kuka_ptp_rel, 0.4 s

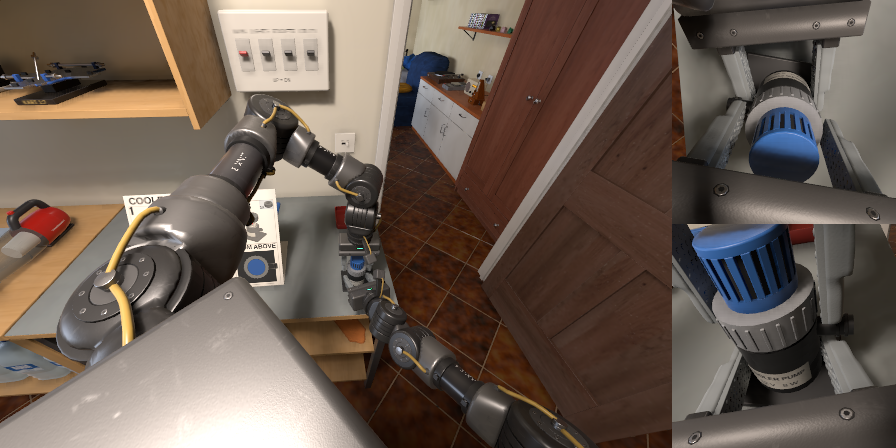R joints 49 -18 -104 56 8 -18 -118, 475 342 23, 41 83 -37, 89 -45 0, 57. L joints 99 45 -125 108 -61 -2 -164, 476 344 74, 0 0 -100, -72 70 0, 65. Torso joints 812. Base. Head 46 42. Camera 108 60 664, 52 53 -67, 71 -70 0

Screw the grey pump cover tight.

R: GRIP(47.2)
L: PTP_REL {A1 -1.23, A2 0.48, A3 2.05, A4 -0.12, A5 -1.37, A6 -0.46, A7 16.14}
L: GRIP(67.7)
